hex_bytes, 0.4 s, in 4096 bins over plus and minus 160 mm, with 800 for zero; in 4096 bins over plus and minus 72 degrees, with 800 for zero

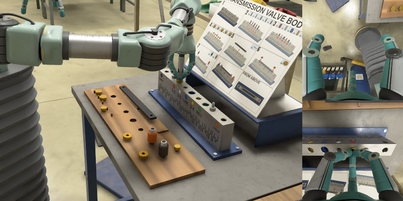R 117 517 1142, 0 100 0, 9 0 100, 2, tips 0 -10 145, 8 5 144, -8 4 144. L -369 363 1354, 0 100 0, 79 0 -61, 142, tips 0 82 147, 71 -41 147, -71 -41 147. Base. Camera 644, 2 48 88, 100 -4 0

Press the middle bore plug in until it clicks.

80B7F98B1800800800EDE8007F67FE8028077FE8058037FF7F77FA7FD8008008000008008008008008008008008008008007FF7FF
